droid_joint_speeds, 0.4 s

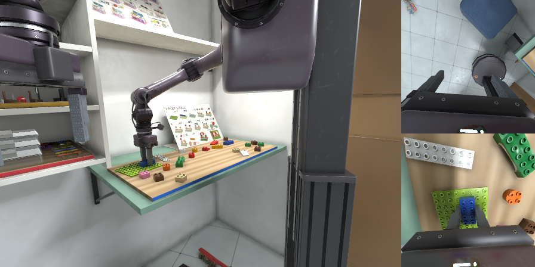R joints 78 39 -106 83 -66 -6 71, 499 -216 42, -1 0 -100, -89 45 0, 31. L joints -9 115 6 130 -71 16 135, 350 351 258, 0 0 -100, 0 -100 0, 110. Torso joints 801. Base. Camera 100 560 308, 19 -97 -17, -98 -19 -4

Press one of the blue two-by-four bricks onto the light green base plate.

[-0.03, -0.02, -0.02, -0.03, 0.04, -0.01, -0.01, 1.00, -0.03, -0.01, 0.00, 0.00, 0.02, -0.03, 0.00, 0.00, 0.010, 0.000, 0.000, 0.000]
